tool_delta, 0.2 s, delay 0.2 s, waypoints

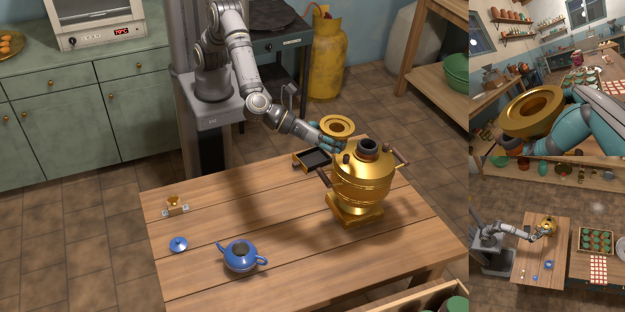R 232 743 854, 86 43 29, 32 0 -95, 58, tips 13 5 105, 18 75 106, 3 76 105. Base. Camera 1867, -2 68 73, 100 4 0

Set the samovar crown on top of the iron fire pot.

R537511585509501495485t501525497i500486500m501489499 B500500500
